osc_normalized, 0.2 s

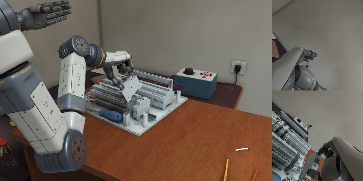R 477 -173 176, 38 -24 -90, 90 -12 41, 24, tips 15 21 124, 14 74 125, 6 45 63, -10 42 56, -22 42 51. L 466 56 394, 51 -84 17, -85 -52 -3, 96, tips 15 12 123, 21 -106 124, 4 -106 125, -13 -107 122, -28 -104 102. Camera -150 -567 473, 79 45 -41, 49 -87 0

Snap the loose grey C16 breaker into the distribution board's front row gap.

[0.296, 0.038, -0.028, -0.030, 0.112, -0.023, 0.82, 0.000, 0.000, 0.000, 0.000, 0.000, 0.000, 0.000, 0.000, 0.000, 0.000, 0.000, 0.000, 0.000, 0.000, 0.000, 0.000, 0.000, 0.000, 0.000, 0.000, 0.000, -1.00, 0.000, 0.000, 0.000, 0.000, 0.000, 0.000, 0.000, 0.000, 0.000, 0.000, 0.000, 0.000, 0.000, 0.000, 0.000]
